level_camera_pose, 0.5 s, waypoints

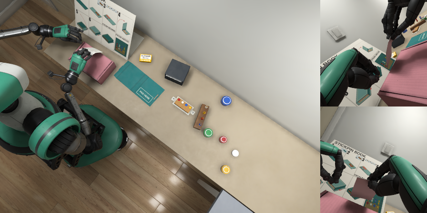R -414 982 533, 24 55 80, 34 -82 46, 0, tips 16 42 123, 23 50 126, 5 53 125, -12 48 120, -27 49 109. L -472 1031 629, 62 78 -1, -78 62 2, 0, tips 15 -41 124, 22 -51 126, 4 -49 125, -13 -51 121, -28 -90 109. Base. Camera 1162, 0 97 23, 100 0 0
R396746383524555580534418546000t500500500i500500500m500500500r500500500l500500500 L382758407562578499422562502000t500500500i500500500m500500500r500500500l500500500 B500500500

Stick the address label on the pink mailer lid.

R394753380t504523489i496482492m499494497 L383758407t500497499i500503498m500500499 B499500500
